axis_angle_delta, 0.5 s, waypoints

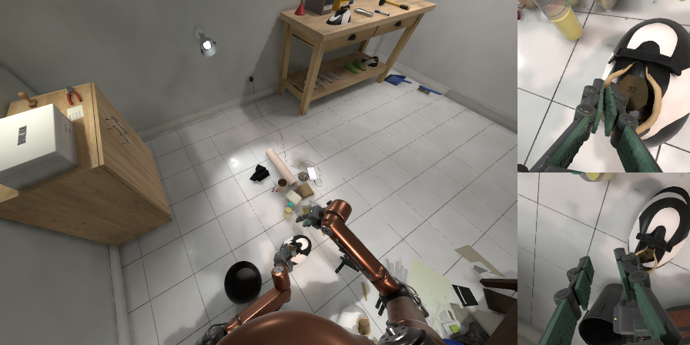R 581 -317 386, 22 26 -94, -64 -69 -34, 32. L 518 -233 163, 50 -42 -76, -86 -32 -39, 3. Head -17 57. Camera 395 -21 1281, 51 -16 -84, -30 -95 0

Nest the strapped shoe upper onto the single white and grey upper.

right position: 0.0 0.0 -0.1; rotation: -0.24 -0.07 0.97 1.0
left position: 0.0 0.0 -3.0; rotation: -0.37 0.53 -0.77 0.3; gripper: 0.0
head: 0.1 0.0
